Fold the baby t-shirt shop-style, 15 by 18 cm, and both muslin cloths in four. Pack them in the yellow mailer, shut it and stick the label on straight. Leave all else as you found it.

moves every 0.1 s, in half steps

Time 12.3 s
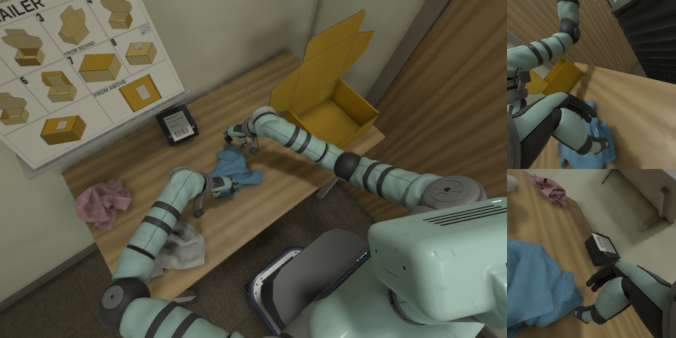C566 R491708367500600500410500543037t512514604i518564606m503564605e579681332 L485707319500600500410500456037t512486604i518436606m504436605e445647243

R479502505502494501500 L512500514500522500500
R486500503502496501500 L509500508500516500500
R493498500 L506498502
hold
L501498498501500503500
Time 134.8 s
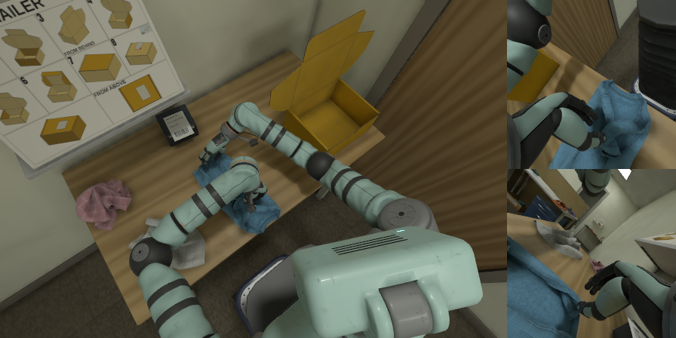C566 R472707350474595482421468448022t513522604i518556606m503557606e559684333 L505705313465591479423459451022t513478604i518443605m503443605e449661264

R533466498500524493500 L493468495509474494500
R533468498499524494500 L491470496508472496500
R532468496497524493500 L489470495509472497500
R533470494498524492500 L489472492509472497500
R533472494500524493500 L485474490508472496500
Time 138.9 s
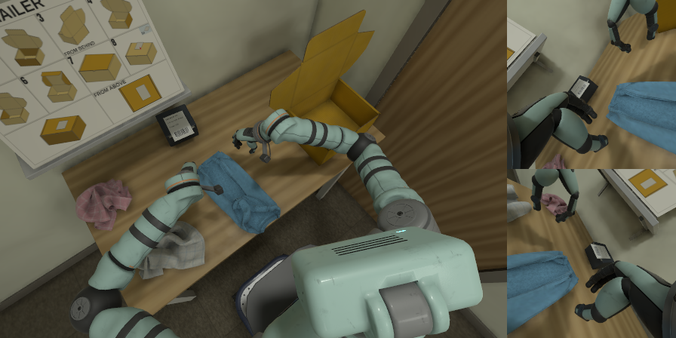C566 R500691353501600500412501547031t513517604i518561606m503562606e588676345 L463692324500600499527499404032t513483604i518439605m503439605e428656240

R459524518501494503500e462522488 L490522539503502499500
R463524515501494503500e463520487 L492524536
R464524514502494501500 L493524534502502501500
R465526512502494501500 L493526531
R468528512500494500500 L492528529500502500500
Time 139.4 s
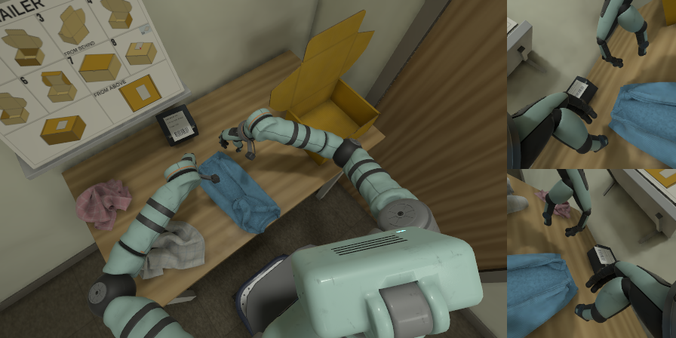C566 R489699358500600500409500541031t513517604i518561606m503562606e579680342 L459699335500600500525500403032t513483604i518439605m503438605e432660246

R470528511500494500500 L496528527
R473528508502494501500 L497528525
R477530506502494501500 L497528522502502501500
R478530507502494501500 L499530519
R479532505 L500532517
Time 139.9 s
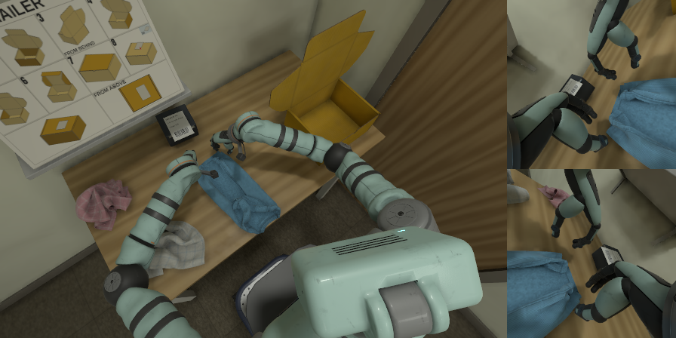C566 R480709361500600500406500535031t513517604i518561606m503562606e572682339 L458709343500600499524499403032t513483604i518439605m503438605e437665250

R481536504500498500500 L501536516
R483542500 L501540513
R487546501 L500546510
R490542500 L503542507
R493530500 L502532504
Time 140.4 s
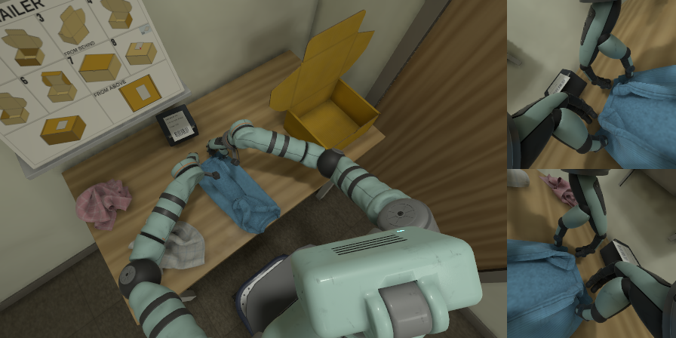C566 R475721362501600500406501534031t513517604i518561606m503562606e568685336 L458721347500600499524499403032t513483604i518439605m503439605e442671253

R497518498 L502518501
R499506497 L503506499
hold
hold
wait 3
R499496502
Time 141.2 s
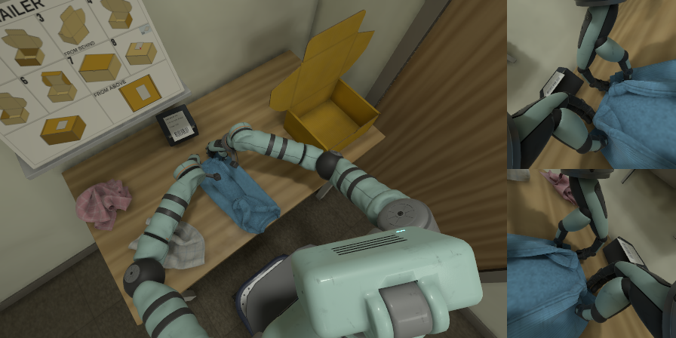C566 R475724362501600500406501534032t513517604i518561606m503562606e567686335 L458724347500600500524500403032t513483604i518439605m503439605e443672253

hold
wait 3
R501498498
hold
R501498498 L499498497
R501500498 L499500497
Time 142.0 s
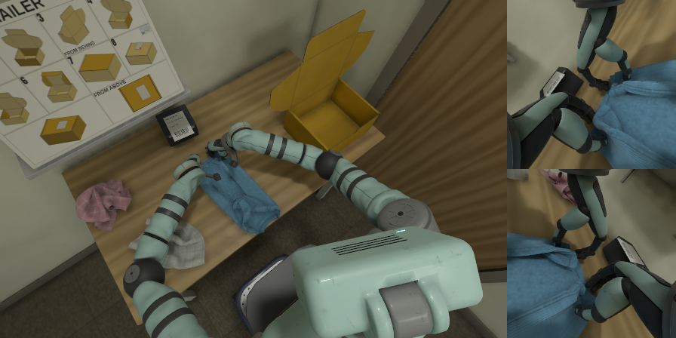C566 R474725362500600500406500534032t513517604i518561606m503562606e567686335 L458724347500600500524500403032t513483604i518439605m503439605e443672253

hold
L502498497
R499500497 L502500497
L501500498
hold
R501500498 L501498498
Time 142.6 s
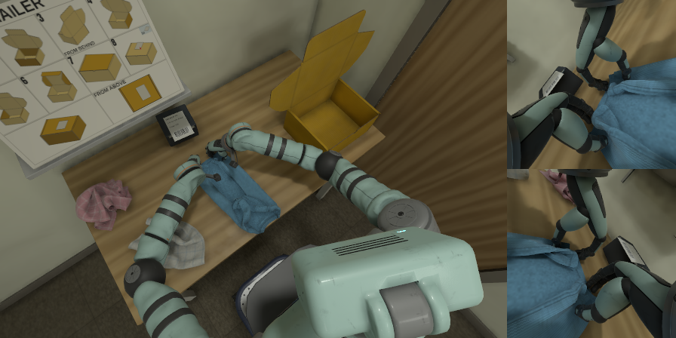C566 R474725362501600500406501534032t513517604i518561606m503562606e567686335 L458725347500600500524500403032t513483604i518439605m503439605e443672253

L501500498
hold
hold
Rt500504501i500495500m500496500 Lt500496500i500503500m500503500
R504500498t500505500i500494499m500494499 L502500494t500495500i500504500m500505500
R508502496i500493500m500494500 L501500491i500504500m500505500
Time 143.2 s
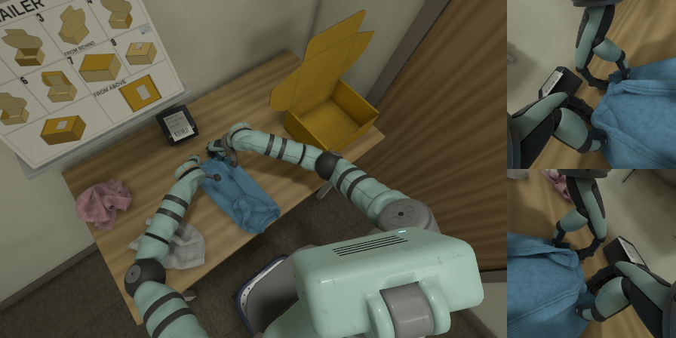C566 R475725362501600500406501534028t513518605i518558606m503559605e567686335 L458725347500600500524500403028t513481604i518441605m503441605e443673253

R508502496t500507500i500494500m500494500 L501500491t500495500i500504500m500505500
R508500496i500495500m500495500 L501502491t500496500i500504500m500505500
R508502496i500494500m500495500 L501502491t500497500i500504500m500505500
R508504498t501505500i500494500m500494500 L501502491t500497500i500504500m500505500
R509502497t501506500i500494500m500495500 L501502491t500498500i500504500m500505500
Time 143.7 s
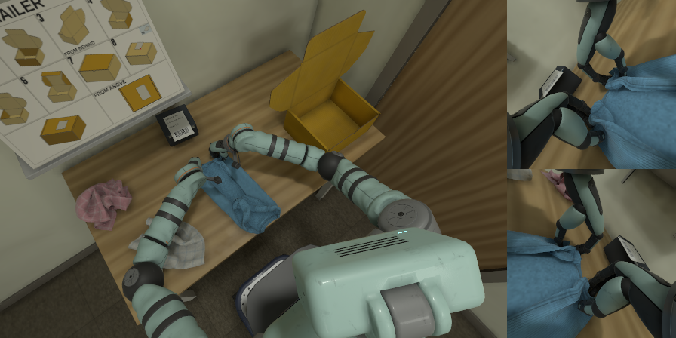C566 R476725362500600500406500534013t512525605i518550606m503551606e569687335 L459726345500600500524500403014t513474604i518446605m503448605e442673251

R508504496t500506500i500493500m500494500 L501502491t500498501i500505500m500505500
R508504496t500505500i500493500m500494500 L501502491t500499501i500505500m500505500
R508502496t500506499i500491498m500494499 L501502491t500499501i500505500m500506500
Rt500506499i500491497m500493499 Lt500498501i500506500m500506500
Rt500503500i500496499m500493499 Lt500498501i500506500m500506500
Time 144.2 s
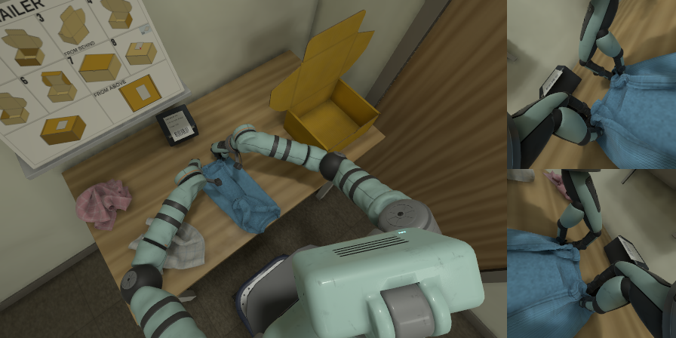C566 R478725361500600500406500534002t512529605i518544606m503545606e570687335 L459726344500600500524500403003t513468604i518451606m503454606e442674250

Rt501502499m500493499 Lt500497500i500507499m500506499
Rt501513496i498491496m501495497 Lt500496500i500508499m500506499
R504504501t503528488i497480491m501490494 Lt500495500i500508498
Rt506540477i496472483m501486490 Lt500499500i499506499
Rt507542474i496470481m501485490 Lt501482493i498513495m501508496
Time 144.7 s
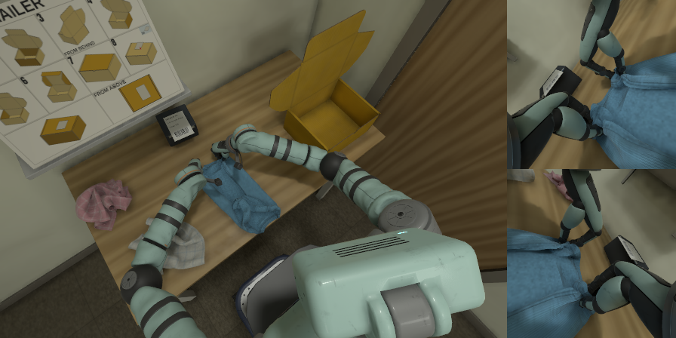C566 R478725361500600500406500534001t512529605i518542606m503543606e571688335 L459725344500600500524500403000t513467605i519455606m503459607e442673250

Lt504468483i496523488m502514492
Lt506458473i496529482m502517489
Ri495472482m501484490 Li495528483
hold
hold
R501496498 L501498498
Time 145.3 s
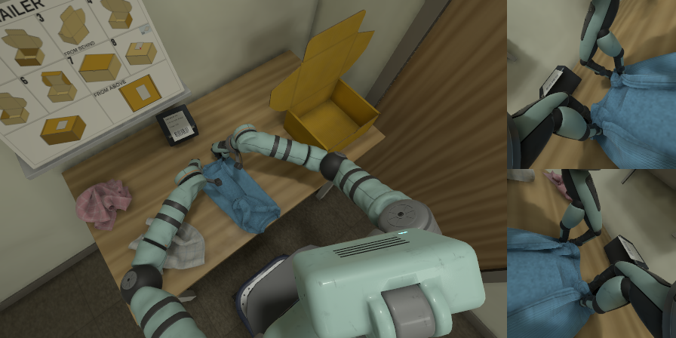C566 R478725361500600500406500534000t512530605i518542605m503543606e571688335 L459725343500600500524500403000t513466605i519457606m503461606e442674250

R502488497501500503500 L502488497502500501500
R506478495502500504500 L505476493503500502500t506460474
R510466490502500504500i495472482 L507464490506500502500
R511462488501500506500 L509460487
R511464488501500506500 L510462485504500501500
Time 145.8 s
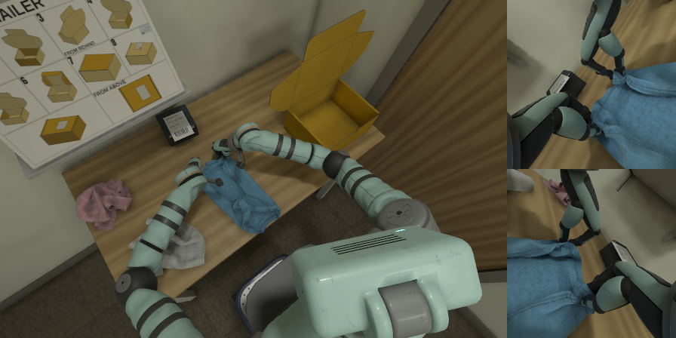C566 R479719360497600501406497534000t511531605i518541605m503542605e574687336 L460719342499600503524503403000t513466605i519457606m503461606e439672248

R512468486502500504500 L509466487504500501500
R512472486502500504500 L512470486504502501500
R514472483501500506500 L514472483504502501500
R516472480 L514472480504500501500
R518472478501500503500 L516472477503500502500
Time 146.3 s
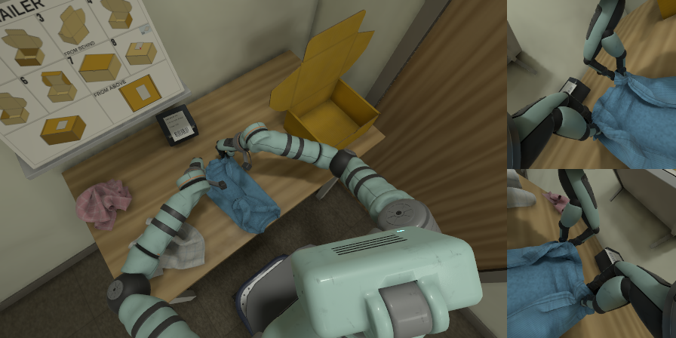C566 R482712356493600502406492535000t511531605i518541605m503542605e579687337 L463712339498600507523507403000t513466605i519457606m503461606e436670245

R519472479502500504500 L519472477503500502500
R522474476502498504500 L520474475504500501500
R523474474501498503500 L521476473504502501500
R524476473501500503500 L522476472503502499500
R524478473502500504500 L523478470503500499500
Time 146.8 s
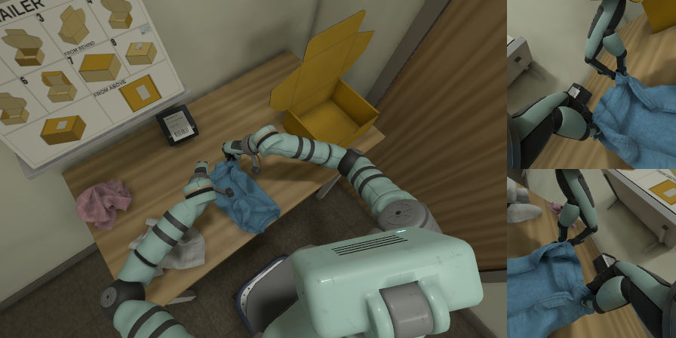C566 R489705350489599504407488534000t511531605i518541605m503542605e585688338 L469705332497599512522512403000t513465605i519457606m503462606e434670242

R524480473502498504500 L523480470504500501500
R525480471499498504500 L523482470504502501500
R525484471499500504500 L523484470504502501500
R527488472502500504500 L522488472e496498495
R525492471502500504500 L524492473503500502500e498500496
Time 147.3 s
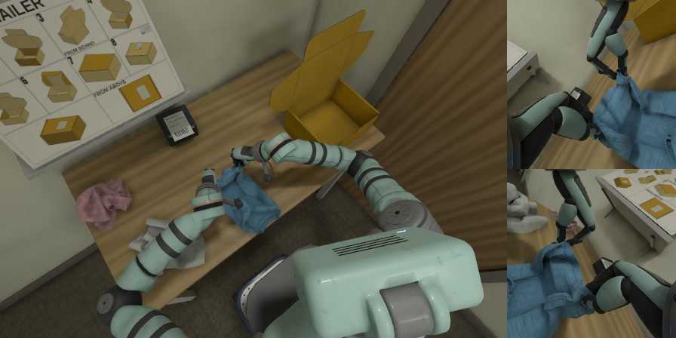C566 R496700343484599505407484533000t511531605i518541605m503542605e593689337 L475701324497599516522516404000t513465605i519457606m503462606e432670239

R524494473502498504500 L524494473504500501500
R524498473502498504500 L523498470504500501500
R524500473501500506500 L523500470506502502500
R525502471503500507500 L525504471507502500500
R526506469503498507500 L526506469507500500500
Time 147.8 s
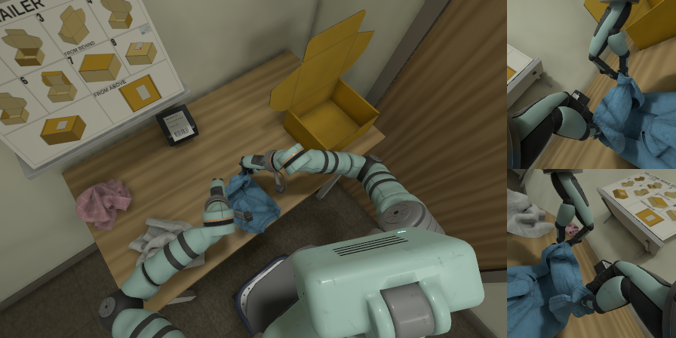C566 R502701335479598507408478532000t511531605i518541605m503542605e600692334 L482701317495598521521522405000t513465605i519457606m503462606e433674237

R526508469501498506500 L526506469506500502500
R525508471501500506500 L524508468506502502500
R525508471503500507500 L523510470506502502500
R525510471503498507500 L522510472506502502500
R523510474503498507500 L522510472506500502500e505518489
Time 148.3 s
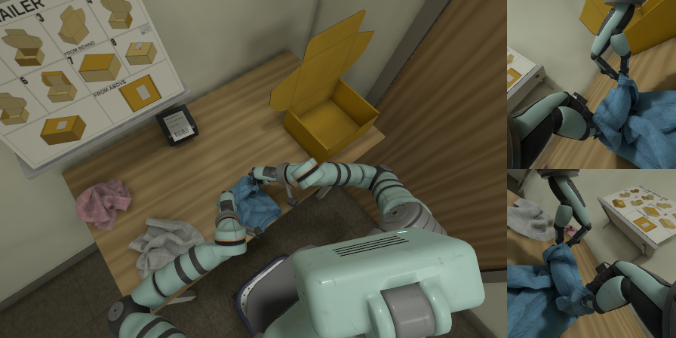C566 R509704328473596509409471531000t511531605i518541605m503542606e610696327 L489704310494596527519528406000t513465605i519457606m503462606e435681233

R520510475503498507500e527520468 L521510473507500500500e507518490
R520514475501498506500 L520514475506502502500
R519516477502498504500 L519516477506504502500
R518520478502498504500 L518516478
R518524478502498504500 L518520478504502501500
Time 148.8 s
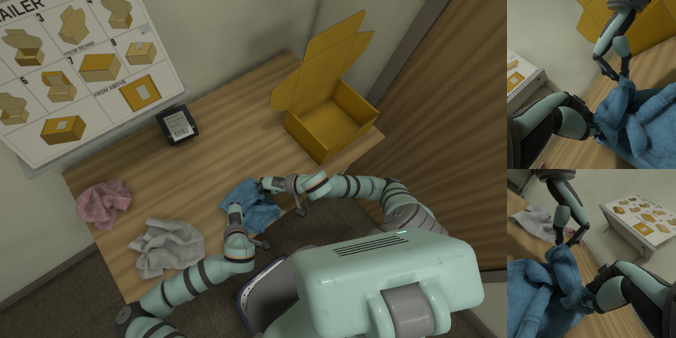C566 R514708323468594510410467529000t511531605i518541605m503542606e619700318 L494708304493594533518533407000t513465605i519457606m503462606e437686230

R518526478501498506500 L518524478504502501500
R516526480501498506500 L516526480504502501500
R513524485501498503500 L511520484504502501500
R510518490501498503500 L508516489503502499500
R505508493 L505508493e497498498
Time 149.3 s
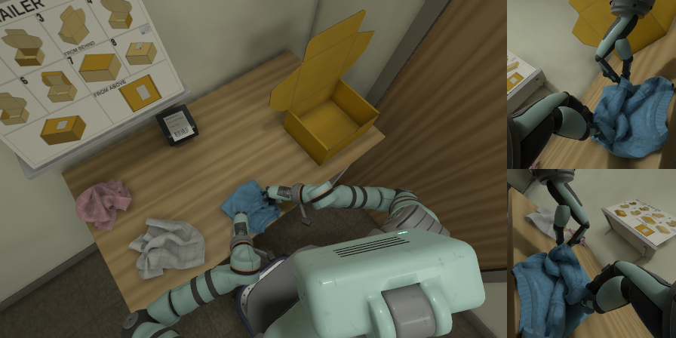C566 R518715318464593510411462526000t511531605i518541605m503542605e626702310 L498715299494593537516537408000t513465605i519457606m503462606e439691225

hold
hold
R501498498
L499498497502500501500
hold
